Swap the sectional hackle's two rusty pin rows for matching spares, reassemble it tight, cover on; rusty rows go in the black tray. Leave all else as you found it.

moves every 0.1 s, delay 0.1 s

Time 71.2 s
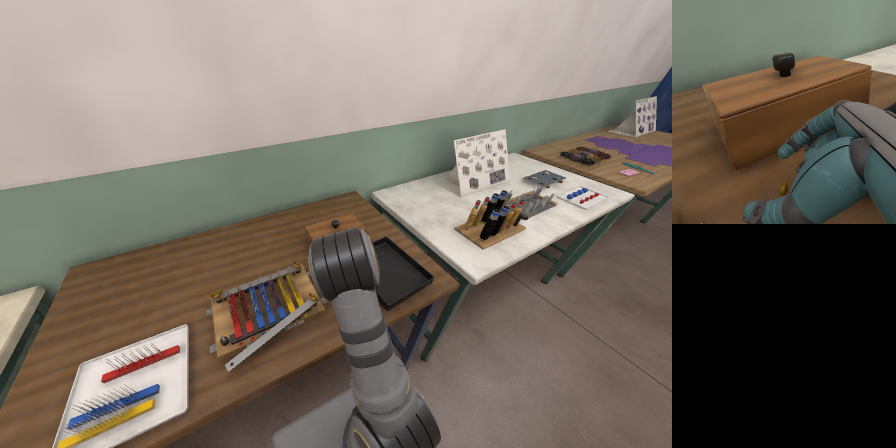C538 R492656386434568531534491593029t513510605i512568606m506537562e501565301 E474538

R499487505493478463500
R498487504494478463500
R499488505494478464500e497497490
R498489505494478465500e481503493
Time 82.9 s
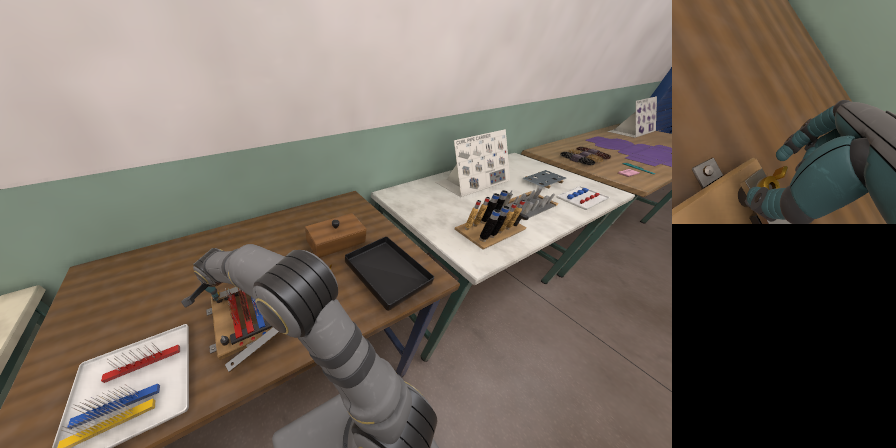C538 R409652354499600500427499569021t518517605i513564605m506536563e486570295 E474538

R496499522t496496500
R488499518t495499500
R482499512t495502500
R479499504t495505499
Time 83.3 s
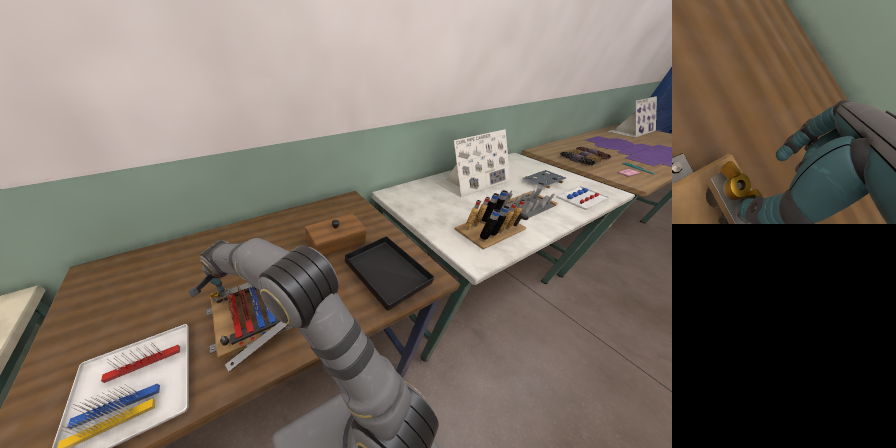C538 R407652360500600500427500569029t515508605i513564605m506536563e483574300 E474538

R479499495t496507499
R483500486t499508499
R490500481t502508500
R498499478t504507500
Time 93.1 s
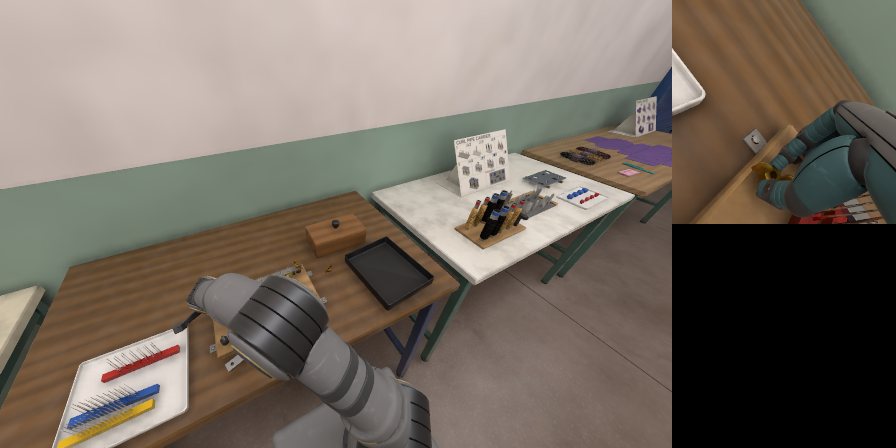C538 R412658341500600500441500581003t513528604i514551605m506537554e482568281 E474538

hold
R501499501t501508498i501493498
Rt500503499i500498499
R501498501t500499500i500501500
R501495501i500501500
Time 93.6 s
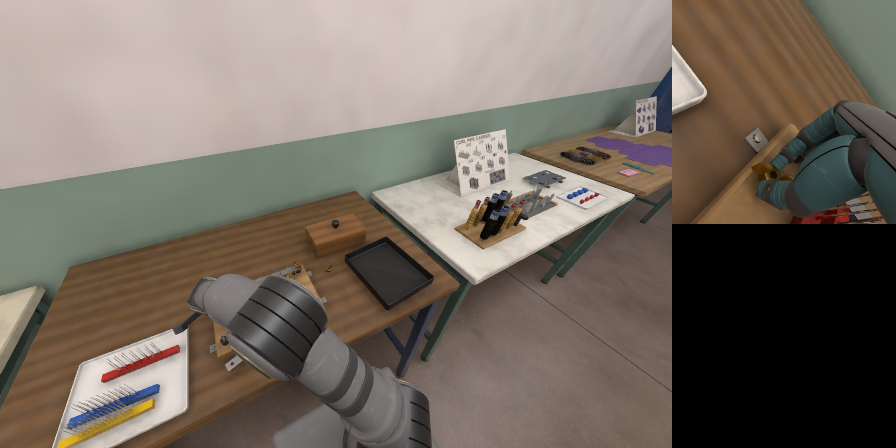C538 R412658341500600500441500581005t513527604i513552605m506537554e482568281 E474538

R501482502t500498500i500501500
R501470505500501500500t500497500i500502500
R500471518500506501500t500493500i500506500m500500501
R500481531500512500500t500492500i500507500m500500505
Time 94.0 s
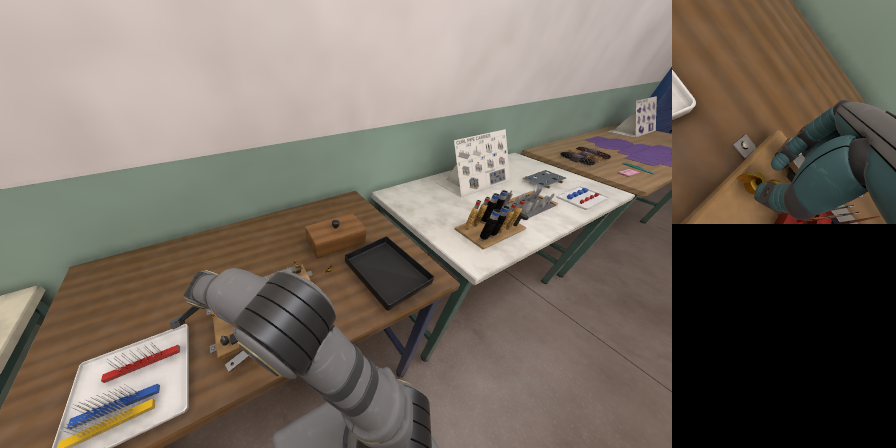C538 R412651342500600500442500582009t513524604i513555605m506537554e485566282 E474538

R500498535500513500500
R499509529500511500500i499503500m500500505
R499518517i499502500m500500505
R499520508
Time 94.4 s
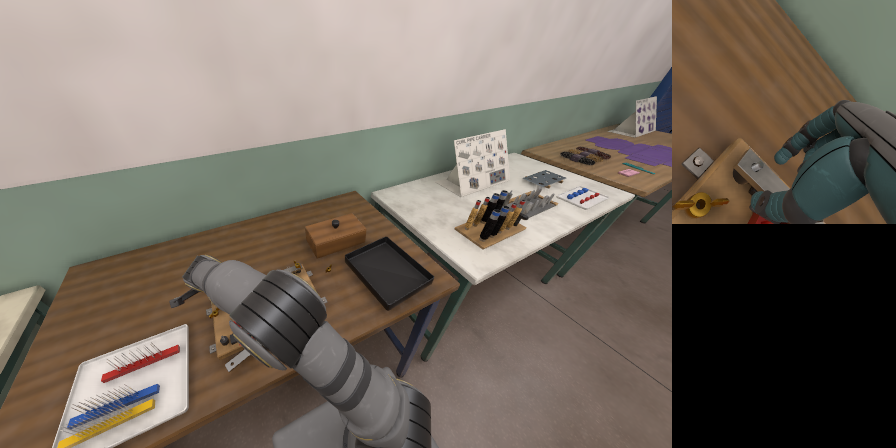C538 R412652352500600500454500589018t513518604i513560605m506536560e480570285 E474538

R500515502500501500500
hold
hold
hold
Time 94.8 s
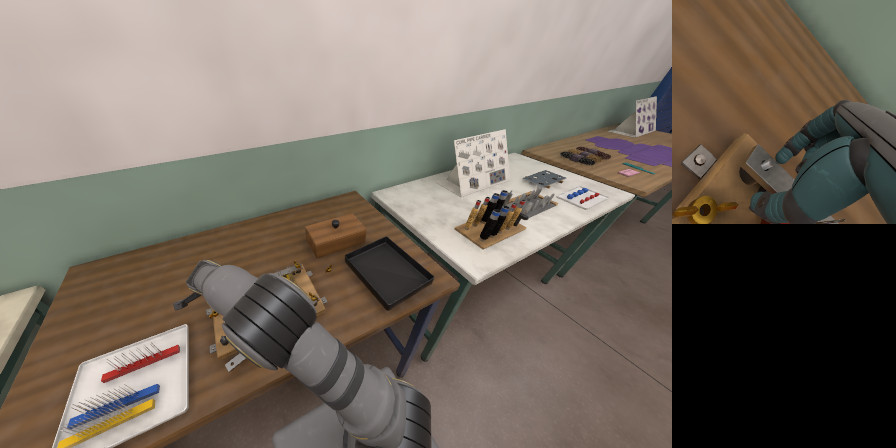C538 R412656353500600500455500589019t513518604i512561605m506536562e478572285 E474538

R501500501t500503500i500498500
Rt500505500i500496500
Rt500505500i500496500
Rt500504500i500496500
Rt500504500i500496500
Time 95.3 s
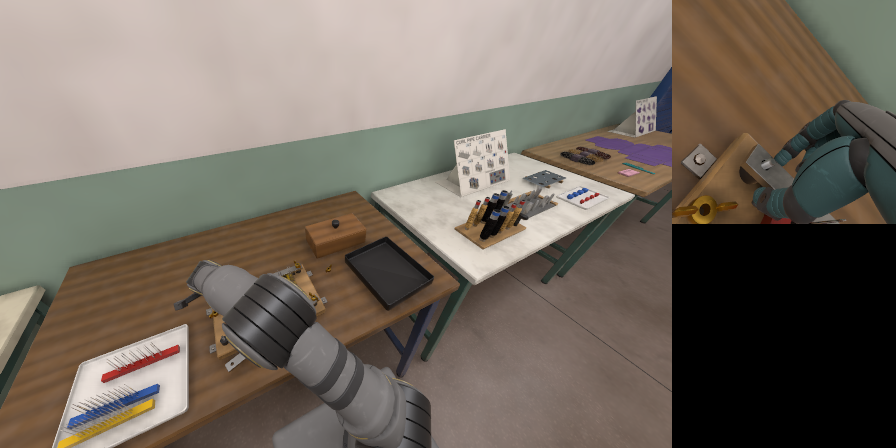C538 R412656353500600500455500589012t513523604i513557605m506536562e478572285 E474538

Ri500496500
Rt500504500i500496500
Rt500499500i500499500
Rt500508498i501492498m500500499
Rt502516495i503485495m500500497
R501498500t502521492i503480492
R501493500i503481492m500500497
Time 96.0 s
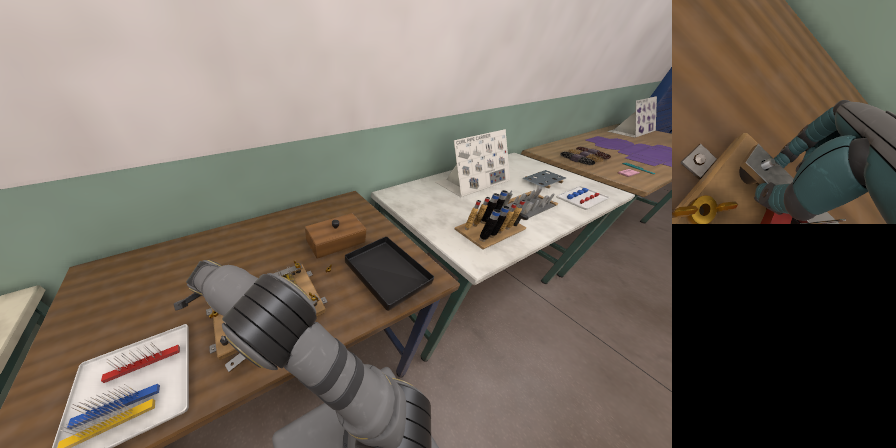C538 R412656353500600500455500589006t513526604i513553605m506537560e478572285 E474538

R501488501t502521492i504480492m500500497
R501484501
R500484502m500500497
R498487505500502500500
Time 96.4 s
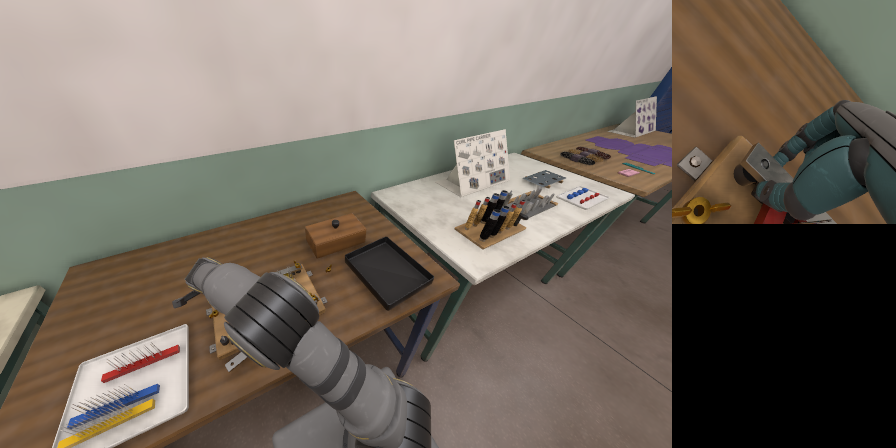C538 R412653353500600500455500589006t514527604i516553605m506537557e480570285 E474538

R496493511501505500500
R493497521501510500500m500500498
R491499530501514500500
R491500535500517500500t502516493m500501498
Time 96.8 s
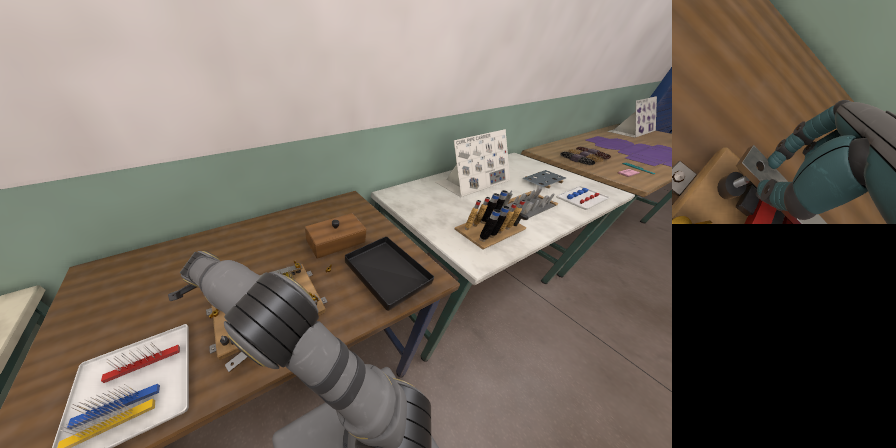C538 R410650357500600500462500592000t513530603i517549604m506537555e476574287 E474538

R491501534500517501500
R494507526500513501500
R497514517
R499519508500503500500
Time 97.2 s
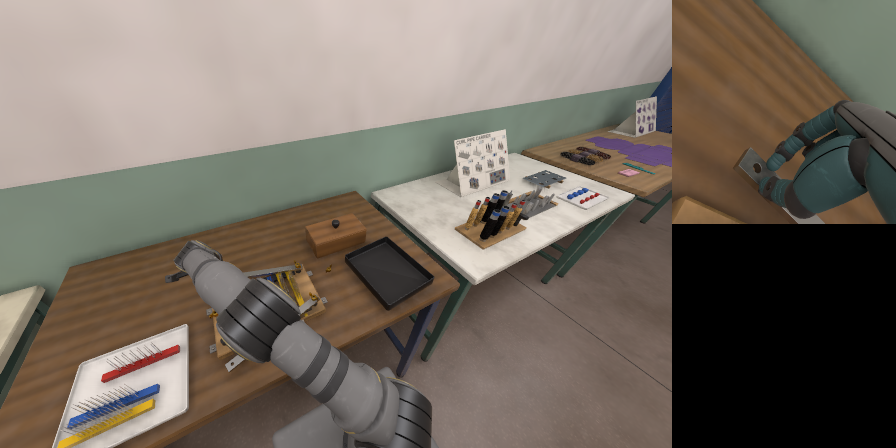C538 R407652368500600500479500598001t513530603i517549604m506538553e470583292 E474538

R500518503
R500513501
hold
hold
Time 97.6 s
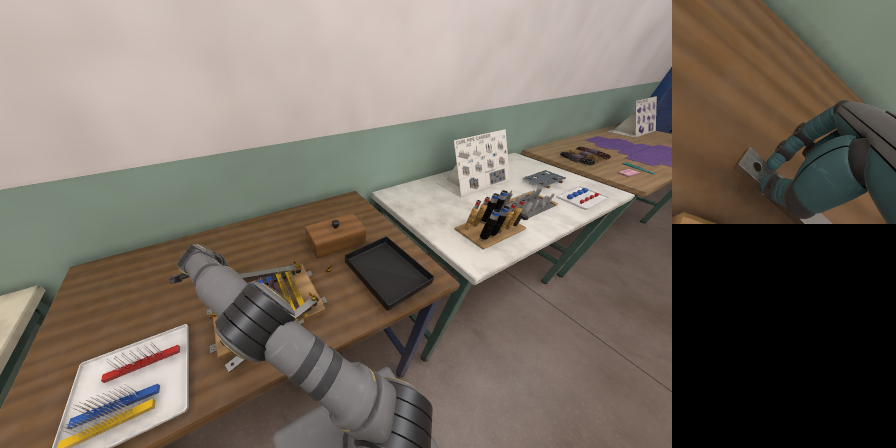C538 R406656369500600500481500598000t513532602i517551605m506538553e469585293 E474538

hold
Rt501512496i499484493
Rt500502500i498493497m500499504
R501505500t500490502i498505500m500500505
R502503500t501485502i498511500m500498507
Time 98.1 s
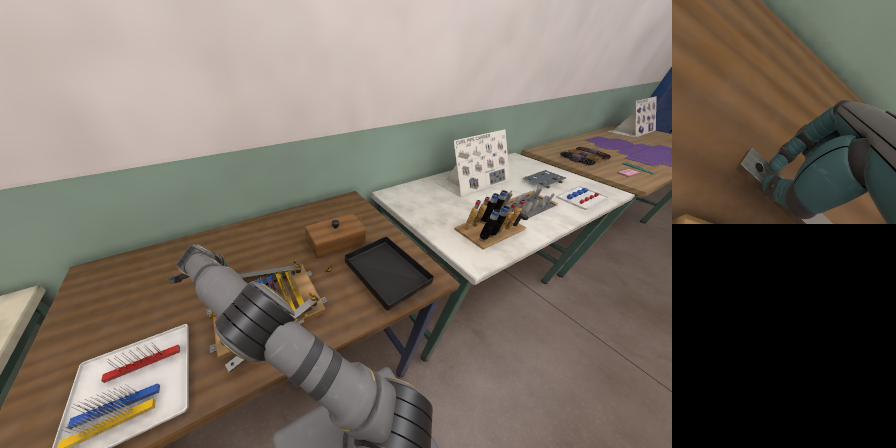C538 R406656369500600500481500598000t513532602i515547603m506537556e469585293 E474538

R501492500t500482502i497516502m499500505
R501479499t500482502i498511501m499500504
R501462500t500492501i500503500
R501455500t500499500
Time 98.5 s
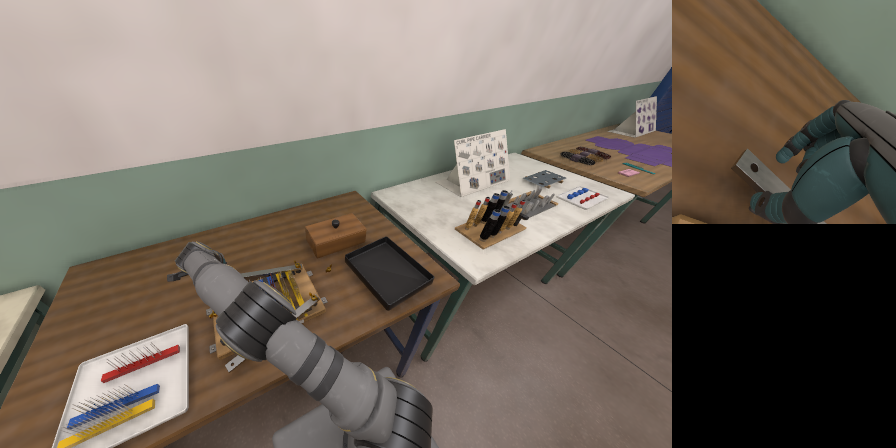C538 R407650369500600500481500598022t513515604i512563605m505537562e470583292 E474538

R501456500t500503500i500498500
R501462500
R501474500
hold
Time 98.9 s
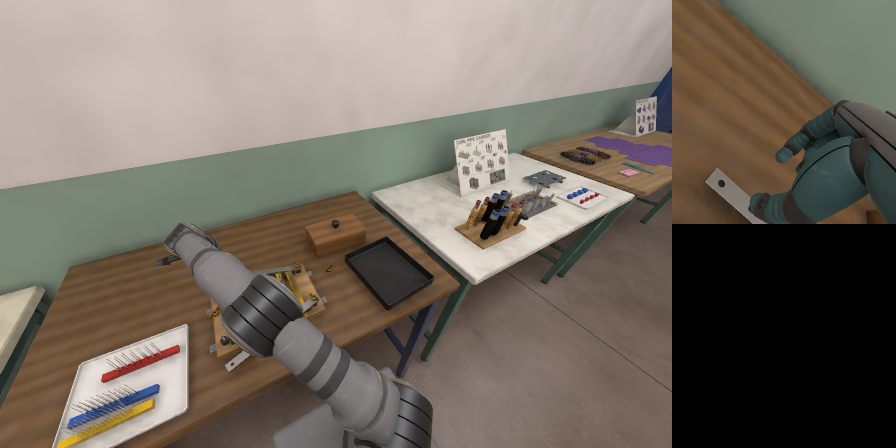C538 R407637369500600500481500598019t513517604i513561605m505537562e473580292 E474538

hold
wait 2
Rt500497501i500504501m500500504
Rt500489502i501513502m500503519
Rt500479501i502520501m499522537
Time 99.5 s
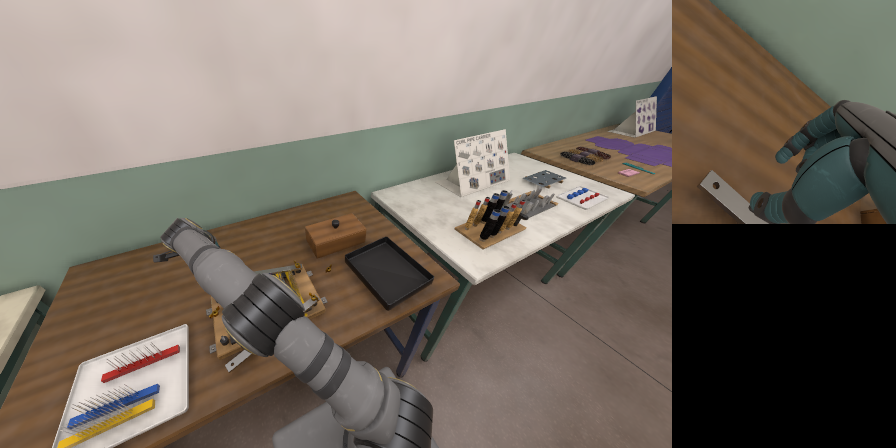C538 R407636369500600500481500598022t513516605i513564606m505536564e473580292 E474538

Rt500477498i505522498m498544538
Rt500482497i504515497m498545523
Ri503508498m500534507
Rt500496499m501517500
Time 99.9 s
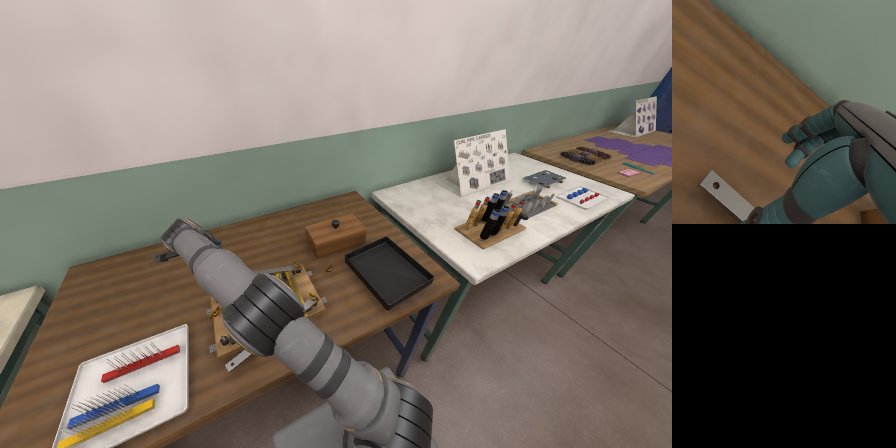C538 R407636369500600500481500598078t513492604i517586605m503578606e473580292 E474538

hold
R502499500500498500500t500503501i500497501m500496500
R507499496500489501500t500509501i500490501m500489500
R512499491500479501500t500511501i500488501m500488500
